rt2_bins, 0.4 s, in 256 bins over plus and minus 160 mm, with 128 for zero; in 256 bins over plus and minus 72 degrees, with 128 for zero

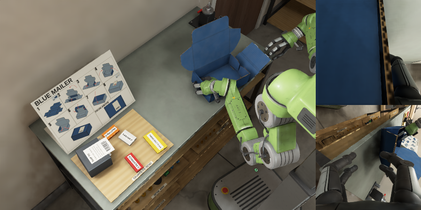R 490 -314 64, 11 79 -60, 2 60 80, 56, tips 18 -36 147, 18 36 146, -18 36 146, -18 -36 146. L 540 122 34, 71 2 -70, -3 100 -1, 4, tips 19 9 143, 18 -11 142, -18 -12 143, -18 7 144. Base. Camera -193 823 1338, 47 -29 -83, -53 -85 0

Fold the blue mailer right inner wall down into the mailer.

0 132 185 142 136 127 128 142 128 128 128 128 128 128 128 128 128 128 128 128 128 128 128 128 128 128 255 128 128 128 128 128 128 128 128 128 128 128 128 128 128 128
